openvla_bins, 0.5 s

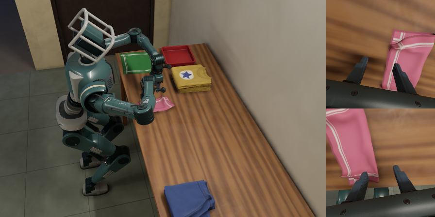R -85 -7 1842, -3 68 73, 39 69 -62, 54. L -43 -135 1974, -7 73 68, 31 66 -68, 54. Base. Camera 1384, 5 -70 -71

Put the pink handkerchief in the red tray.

147 134 123 126 177 183 124 118 131 124 131 79 80 126 128 128 128
